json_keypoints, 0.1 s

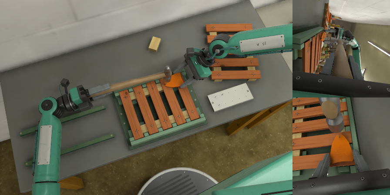R 533 -189 61, 6 63 -77, 100 -8 1, 54. L 588 87 135, -12 -99 7, 3 7 100, 32. Base. Camera 198 132 1060, 30 -16 -94, -45 -89 0
{"right": {"points": [526.2, -264.8, 153.6, 496.0, -185.8, 60.6, 570.2, -191.9, 61.2]}, "left": {"points": [603.2, 206.2, 126.6, 588.9, 89.1, 160.6, 587.5, 85.7, 108.9]}, "base": [0.0, 0.0, 0.000]}

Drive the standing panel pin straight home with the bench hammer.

{"right": {"points": [517.8, -259.9, 153.5, 498.7, -180.0, 60.3, 562.4, -189.7, 61.2]}, "left": {"points": [603.2, 206.0, 124.5, 588.5, 88.4, 146.0, 587.8, 86.6, 125.7]}, "base": [0.1, 0.1, 0.000]}
